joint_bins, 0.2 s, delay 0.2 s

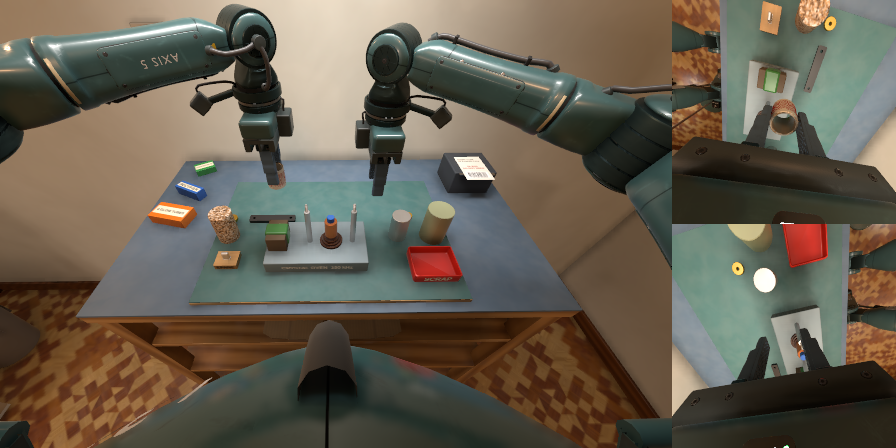R joints 93 24 -83 83 92 -99 -29, 507 -88 196, 0 0 -100, -100 1 0, 43. L joints 102 25 -93 81 -79 94 146, 516 105 215, 0 0 -100, 100 -1 0, 34. Torso joints 416. Base. Head -1 46. Camera 110 -1 494, 69 -2 -72, -2 -100 0

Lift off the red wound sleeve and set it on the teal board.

124 114 122 124 125 136 137 101 117 136 123 127 120 117 118 68 127 128 128 128 128 128
